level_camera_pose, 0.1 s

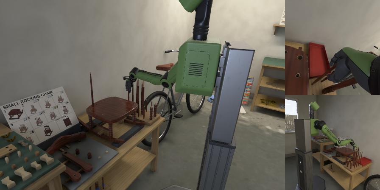R -99 616 1534, -2 100 6, -33 -7 94, 29, tips 15 25 125, 24 68 125, 7 69 125, -10 40 66. Base. Camera 838, 1 39 92, 100 -3 0
R475654634498600506467493594029t500500500i500500500m500500500r500500500 B500500500

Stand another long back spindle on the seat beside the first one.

R475654634498600507468493594022t500506500i499496500m500496500r500500499
